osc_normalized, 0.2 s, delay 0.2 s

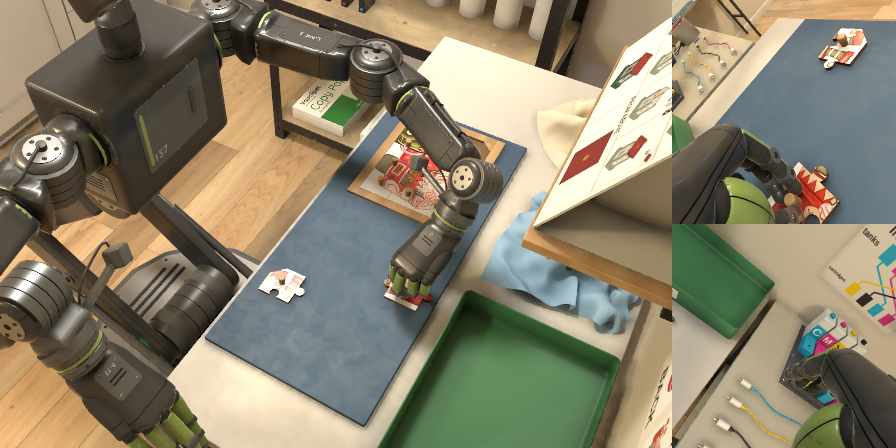R 441 -449 227, 0 0 -100, 100 0 0, 96, tips 15 -12 123, 21 106 124, 4 106 125, -13 107 122, -28 104 102. L 563 3 34, 0 0 -100, 33 95 0, 6, tips 15 -35 124, 24 -56 126, 6 -56 125, -10 -41 65, -22 -39 59. Base. Camera 792 -642 1010, -32 55 -77, 86 50 0

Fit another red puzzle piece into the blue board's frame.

[0.000, 0.000, 0.000, 0.000, 0.000, 0.000, -1.00, 0.000, 0.000, 0.000, 0.000, 0.000, 0.000, 0.000, 0.000, 0.000, 0.000, 0.000, 0.000, 0.000, 0.000, 0.000, 0.001, 0.004, 0.062, 0.000, 0.000, 0.000, 1.00, 0.000, 0.000, 0.000, 0.006, -0.008, -0.001, 0.000, 0.000, 0.000, 0.000, 0.000, 0.000, 0.000, 0.000, 0.000, 0.000, 0.000, 0.000]
